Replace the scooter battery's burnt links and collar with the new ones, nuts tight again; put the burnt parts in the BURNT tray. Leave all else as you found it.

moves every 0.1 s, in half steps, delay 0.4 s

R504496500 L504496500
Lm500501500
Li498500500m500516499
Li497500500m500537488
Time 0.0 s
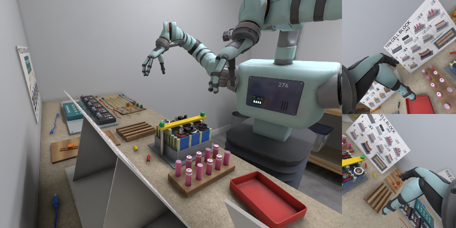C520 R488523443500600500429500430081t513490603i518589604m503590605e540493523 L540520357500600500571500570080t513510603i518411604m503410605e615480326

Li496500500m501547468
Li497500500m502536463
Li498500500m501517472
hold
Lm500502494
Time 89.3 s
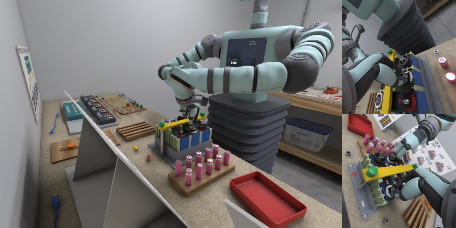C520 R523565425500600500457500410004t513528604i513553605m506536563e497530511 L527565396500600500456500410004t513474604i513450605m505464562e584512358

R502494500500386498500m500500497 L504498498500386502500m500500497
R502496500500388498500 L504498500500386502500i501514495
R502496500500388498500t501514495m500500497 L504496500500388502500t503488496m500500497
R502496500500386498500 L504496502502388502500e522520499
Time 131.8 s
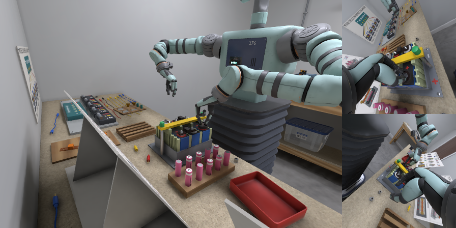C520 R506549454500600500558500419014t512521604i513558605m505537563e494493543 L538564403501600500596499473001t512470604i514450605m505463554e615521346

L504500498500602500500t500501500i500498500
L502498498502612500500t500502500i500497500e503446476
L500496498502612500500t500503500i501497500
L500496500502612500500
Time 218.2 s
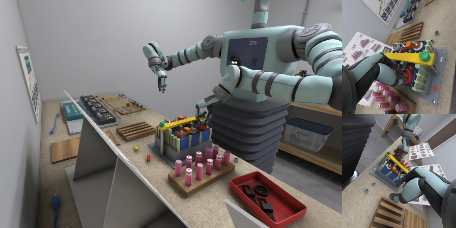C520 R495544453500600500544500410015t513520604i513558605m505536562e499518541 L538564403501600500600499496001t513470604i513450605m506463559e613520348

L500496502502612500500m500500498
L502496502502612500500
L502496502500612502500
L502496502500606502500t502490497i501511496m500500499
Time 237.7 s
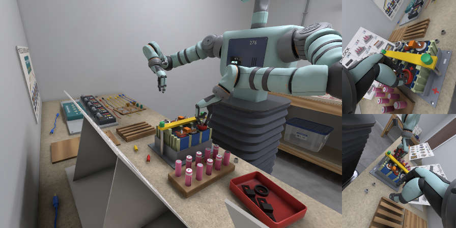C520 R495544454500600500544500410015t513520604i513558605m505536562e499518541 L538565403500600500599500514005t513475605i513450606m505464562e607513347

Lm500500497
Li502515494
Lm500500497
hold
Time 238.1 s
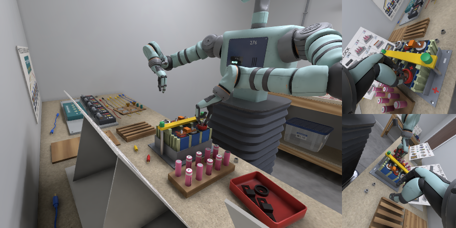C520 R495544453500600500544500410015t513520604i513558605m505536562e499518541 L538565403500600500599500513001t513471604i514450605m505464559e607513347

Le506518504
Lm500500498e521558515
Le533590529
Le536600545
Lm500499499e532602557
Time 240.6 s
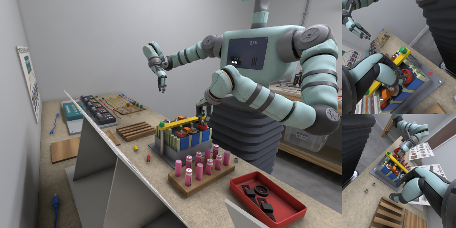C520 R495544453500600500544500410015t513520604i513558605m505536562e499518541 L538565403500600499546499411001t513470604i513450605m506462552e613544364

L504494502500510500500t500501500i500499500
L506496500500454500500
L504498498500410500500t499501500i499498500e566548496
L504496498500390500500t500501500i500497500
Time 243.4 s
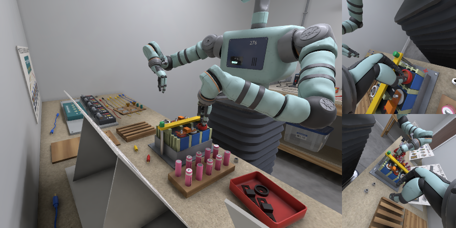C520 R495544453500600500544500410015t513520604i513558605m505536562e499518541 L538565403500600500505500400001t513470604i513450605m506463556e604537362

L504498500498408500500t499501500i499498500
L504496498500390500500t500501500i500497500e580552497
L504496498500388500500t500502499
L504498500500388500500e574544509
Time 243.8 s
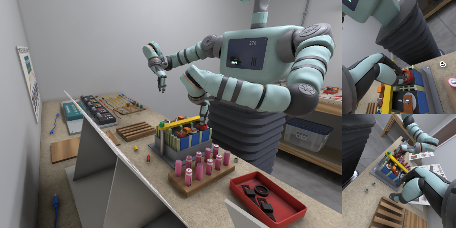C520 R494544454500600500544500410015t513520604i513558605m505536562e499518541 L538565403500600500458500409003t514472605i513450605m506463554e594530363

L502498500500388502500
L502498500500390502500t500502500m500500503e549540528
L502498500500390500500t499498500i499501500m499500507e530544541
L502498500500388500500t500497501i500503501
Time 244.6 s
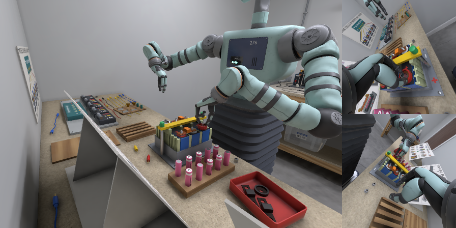C520 R495544453500600500544500410015t513520604i513558605m505536562e499518541 L538564403501600500593499464008t513475604i513446605m506463558e621549368

L502500500498506500500t501485495i502515494m500500497
L504498500500546500500t502484494i503516494
L504498500500590498500t502483494m500500497e510456436
L502498500500610500500t502484494m500500497
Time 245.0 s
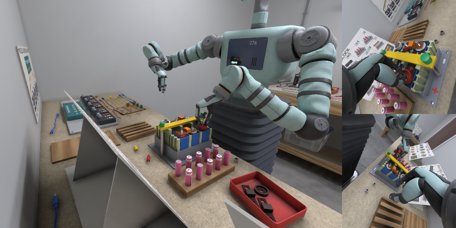C520 R495544454500600500544500410015t513520604i513558605m505536562e499518541 L538564403500600500599500512003t513472604i513449606m505463562e620555377

L502498500502614500500e480454455
L502498500502612500500i502516494m500500497
L502498500502612500500e443460480
L502498502500612500500
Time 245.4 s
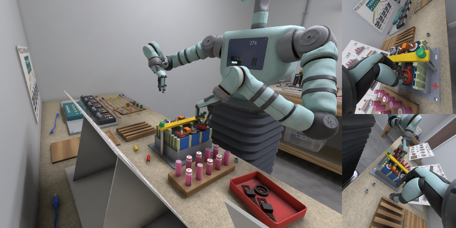C520 R495544454500600500544500410015t513520604i513558605m505536562e499518541 L538565403501600499598499478001t513470604i514450605m505463559e621550369

L502498502500604500500t501489496i502513495m500500499
L502496500502564500500t500496499i500504499
Lt499500500i500499500m500500501
Lt500501500i500498500
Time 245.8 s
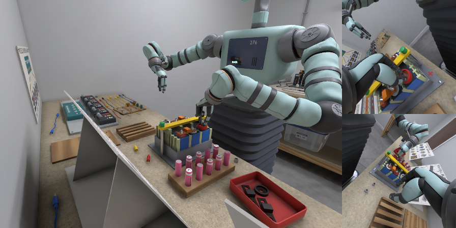C520 R495544453500600500544500410015t513520604i513558605m505536562e500518541 L538565403500600500546499411001t513470604i513450606m505463556e613541361

L504498500500494500500t500501500i500498500
L502498500500460500500t500502500i500497500e526522503
L502498500498422500500t500503500i500496500
L504498500498406500500e562538506
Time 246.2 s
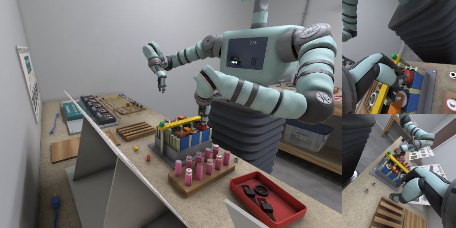C520 R494544453500600500544500410015t513520604i513558605m505536562e499518541 L538565403500600500498500400003t513472604i513450606m505463555e603534361

L504496500500404502500
L504496500500404502500i499498500e551534516
L504498500500412500500t500497500i500503500m500501506
L502498500502444502500t500495500i500506500
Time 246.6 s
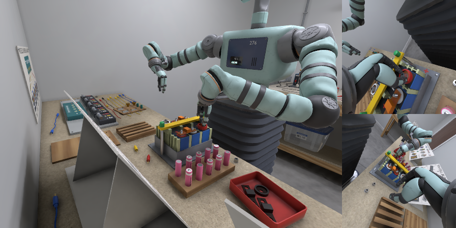C520 R495544453500600500544500410015t513520604i513558605m505536562e499518541 L538565403500600499529499404006t513474604i513447606m505463556e609538361

L500498500500480502500m500500505
L500502500500496500500t500499500i500503500
L502502500500498500500t500495498i501506498m500499500
Lt501489496i502511496m500500497
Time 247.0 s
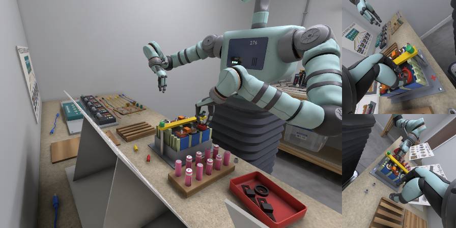C520 R495544453500600500544500410015t513520604i513558605m505536562e499518541 L538565403501600500585499447009t513475604i513445606m505463558e620545363

Lt501484494i502515494
hold
Li503515494m500500497
L502498500500506500500
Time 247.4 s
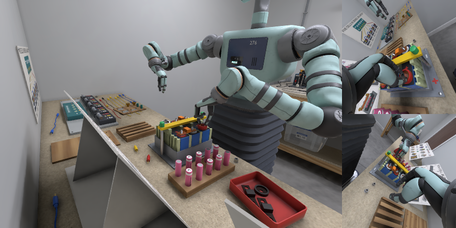C520 R495544453500600500544500410015t513520604i513558605m505536562e499518541 L538565403500600500590500456003t513472604i513449606m505463562e621546364

L502500502500536500500m500500497
L502500502500566500500e477478485
L502500500500578500500t502485495m500500497
L502500500500578500500
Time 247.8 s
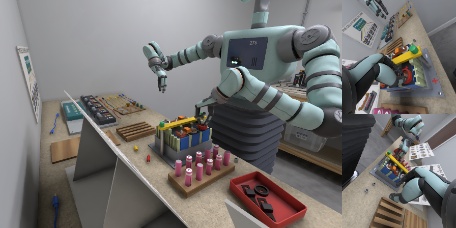C520 R495544453500600500544500410015t513520604i513558605m505536562e499518541 L538565403500600500589500455001t513470604i513450605m505463559e621546365

L502500502500566500500e460480493
L504498502500548500500m500499498
L504500502500534500500
L504500500500526500500
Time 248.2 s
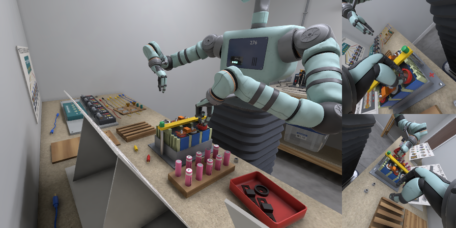C520 R495544453500600500544500410015t513520604i513558605m505536562e499518541 L538565403500600500558500419001t513470604i514450605m505463555e617542361

hold
L504500502500504500500
hold
hold
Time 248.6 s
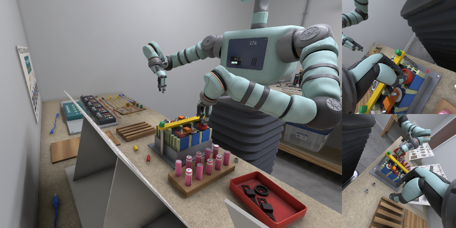C520 R495544453500600500544500410015t513520604i513558605m505536562e499518541 L538565403500600500527500404001t516470604i514450605m505462553e610538360

L502498500t497486495
hold
hold
hold
hold
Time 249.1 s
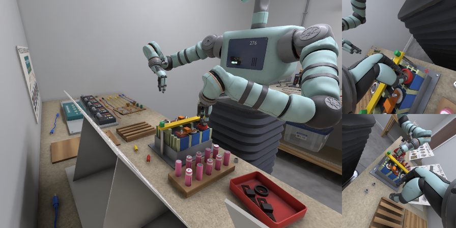C520 R495544453500600500544500410015t513520604i513558605m505536562e499518541 L538565403500600500523500403001t516470604i514450605m505462553e609537360

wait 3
R506500500 Lt497486495
R520514499500494500500 L504498500500502500500t499493498i501507498
R536532499500486500500 L504500500t500501500i500499500
R546556500500480500500
R550574500500478500500 Lt500502500i500499500
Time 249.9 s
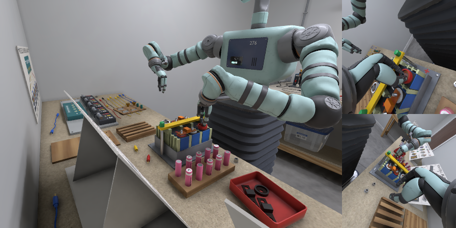C520 R495544453500600500544500410015t513520604i513558605m505536562e499518541 L538565403500600500524500403002t516470604i514450605m505462553e608537360

R538590499500484500500 L504500502500498500500t500503500i500498500
R518598499e538564493 L504498502t501504501i500498500
R508598500e542562492 L502494500t501504501i500497500
R504594500e540552493 L502488500t502505501i500497500
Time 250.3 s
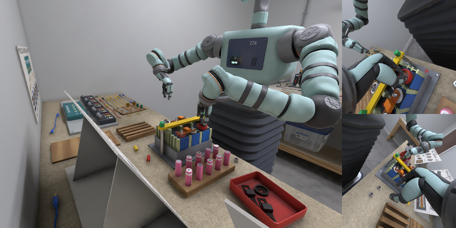C520 R502555453500600500555500416015t513520604i512558605m505536562e502523541 L538565403500600500523500403003t515471604i514448605m505462553e608537360

R502574502e530538493 L502482500
R502550502 L504476500t499503500i499498500m500501504
R502526500 L514464493500496500500t498503500i499497500m500500505
L527456483500488500500t497503500m500500505
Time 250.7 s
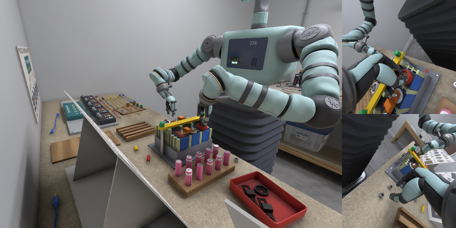C520 R506577453501600500559499419015t513520604i512558605m505536562e510537540 L538564403500600500524500403007t515474604i514446605m505462553e608537360

R504498500 L559468464500476500500m500500502
L590486445500466500500m500500502e613496470
L604496436502464500500m500500502e635498479
L600510436502466498500e636494493
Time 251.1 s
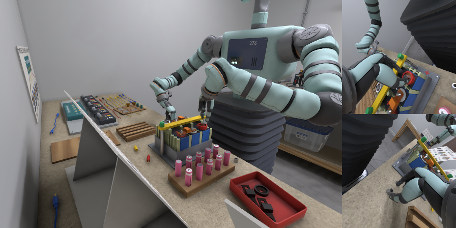C520 R506587453500600500559500419015t513520604i512558605m505536562e515543539 L540558402500600500526500404012t515478605i513443605m505463557e609534357

L578546451500474498500m500500502e613512516
L553582468500484498500e583534537
L525604483e548550546
L508608496m500500501e520554549
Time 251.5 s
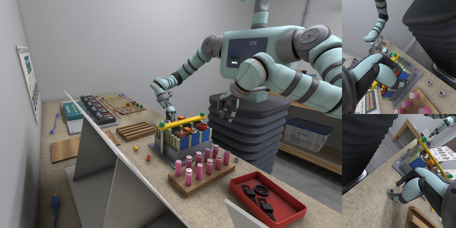C520 R506587453500600500558500419015t513520604i512558605m505536562e515543539 L558556390499600500549500413014t513479605i513442605m505463559e631532351

L502590502498500500500m500500501
L502564502
L502534502m500500501
L502510502
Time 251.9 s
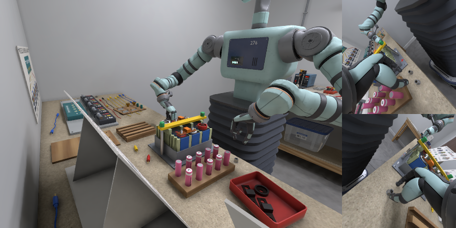C520 R506587453500600500558500419015t513520604i512558605m505536562e515543538 L568572383500600501558501419014t513479605i513442605m505463561e650539358

hold
hold
hold
hold
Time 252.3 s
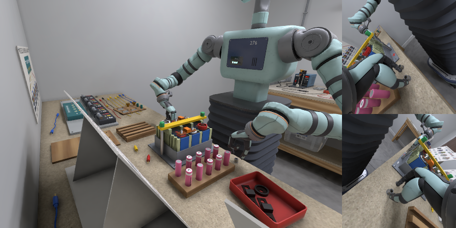C520 R506587453500600500558500419015t513520604i512558605m505536562e515543538 L568587384500600500558500419014t513479605i513442605m505463562e651546364

L500496500
L498496502
hold
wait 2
R500504502500502500500 L502504500500502500500
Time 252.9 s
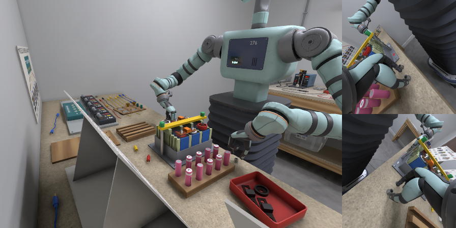C520 R506587453500600500558500419015t513520604i512558605m505536562e515543538 L568587383500600500558500419014t513479605i513442605m505463562e651546364

R500510502t500503500i500497500 L502510500t500498500i500502500
R500514502t500504499i501496499 L502512500500504500500t500495499i500504499
R500514502500502500500t500502500i500498500 L502514500500506500500t500498500i500502500
R502512502t500504499i500496499 L502512500t500496499i500504499
R502508502t501509498i501491498m500500498 L502508502500504500500t500491498i501509498m500500498
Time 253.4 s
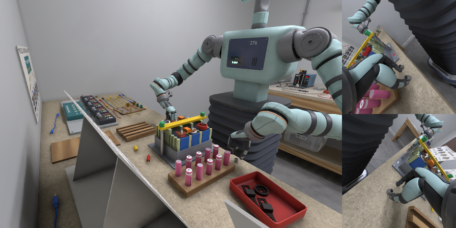C520 R506588453500600500558500418015t513520604i512558605m505536562e515543538 L568588384500600500558500418014t513479605i513442605m505463562e651546365

R502504500500502502500t500501500i500498500m500501500 L502504502t500499500i500501500m500501500
R502502500t500497501i500503501m500500501 L500500500500504500500t499503501i499497501m500500501
Ri499506501m500500501 Lt500506501i499495501
Ri499503501 Lt500504501
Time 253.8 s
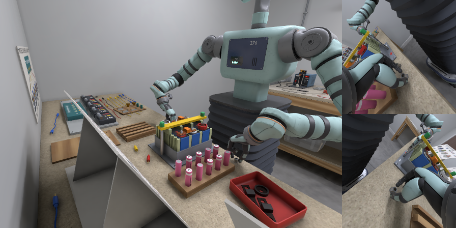C520 R506591453500600500557500418010t513523604i513555605m505536562e516544538 L568591383500600500555500417010t513476604i513445605m505463562e650547365

L502498502t500501500
Rt499505500i500495500 Lt500494500i500504500
Rt500505500i501494500
Rt500505500i501493500 Li500505500
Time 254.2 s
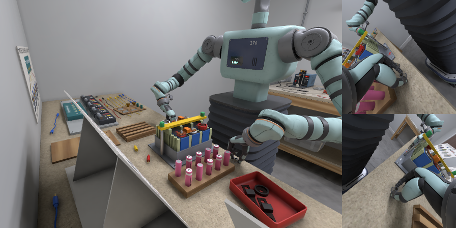C520 R506592453500600500556500417009t513524604i513555605m505537562e517545538 L568592383500600500553500415009t513476604i513445605m505463562e649547365

Rt500504500 Lt500496500i501505500
Rt500503499i500495498 Lt500498499i500502499
Rt501510497i502490496m500500498 Lt500492497i501507497m500500498
Rt502515494i503485493m500500497 Lt501486495i502512495m500500497
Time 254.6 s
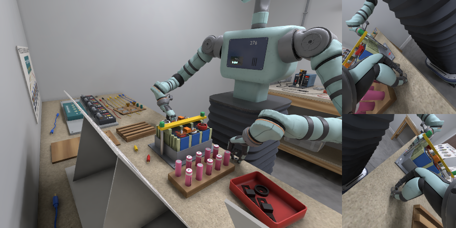C520 R506592453500600500556500417005t513527604i513552606m505537562e517545538 L568592383500600500553500415005t513473605i513447605m505463563e650547365

Rt502516494 Lt502484495i503514495
Rt502516494i502485494m500500497 Lm500500497
Rm500500497 Lt502486495i502514495m500500497
hold
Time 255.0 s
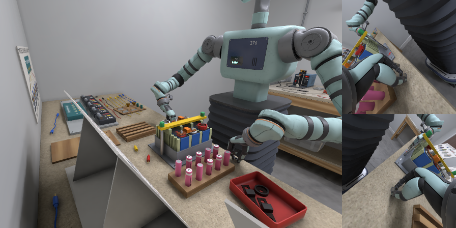C520 R506592453500600500556500417002t513528604i514549605m505537561e517545538 L568592383500600500553500415002t513471604i513450605m505463562e650547365

Rm500500497 Lm500500497
hold
R500484502 L500484500
R500458502m500500498 L500458500m500500498
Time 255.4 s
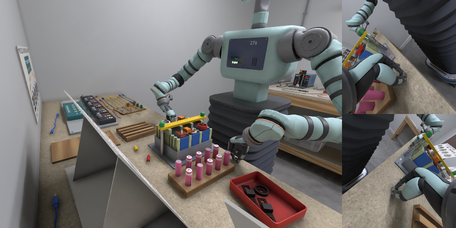C520 R506592453500600500556500417001t513529604i513549605m505537558e517545538 L568592383500600500553500415001t513469604i515449605m506463559e650547365

R502430500 L502428500e499474474
R502406500 L502402502e497462464
R502392500m500501498 L498390502m500500498e488450452
R506388494500500498500 L494386504500500500500e478444451
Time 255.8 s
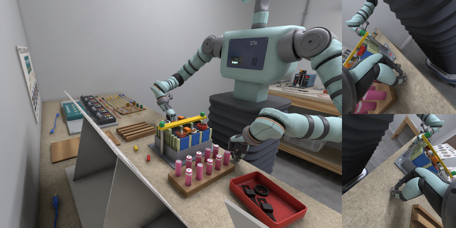C520 R506590453500600500556500417001t513529604i513549605m505537555e516544539 L567590383500600500553500415001t513470604i513449605m506463556e649547365

R511404484500490498500 L480404509500490500500
R517434473500472498500 L462434511502470500500
R523462461500458498500 L447462516502454500500
R528480453500450500500e473498417 L435482520500448500500
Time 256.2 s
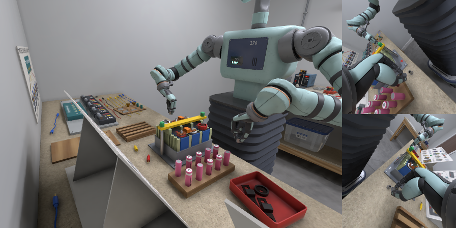C520 R506569453499600500556501417002t513529604i513549605m505537553e509535541 L567568384500600500553500415001t513470604i513449605m506463554e648538357

R532490449500446500500e481502409 L429492523500446502500e442524512
R534494447500444500500 L427496523500444502500e437528518
R534496449500444500500 L427498523500442502500e431524523
R534498451498446500500 L427498525500442502500e427520527
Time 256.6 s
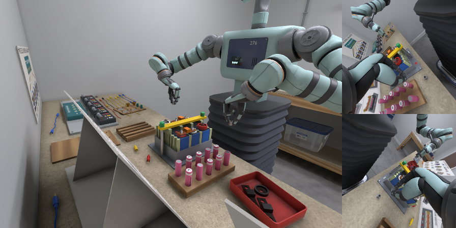C520 R510556446500600500574500433002t513529604i513549605m505538552e500527532 L557556386501600500573499431001t513470604i513449605m506463553e641532351

R530498453498448500500 L431500523498444502500e427518529
R527502459500448500500 L439504520498446502500e431520533
R523514467500456500500 L455514516498452502500
R515526479500468500500 L472528511498464502500
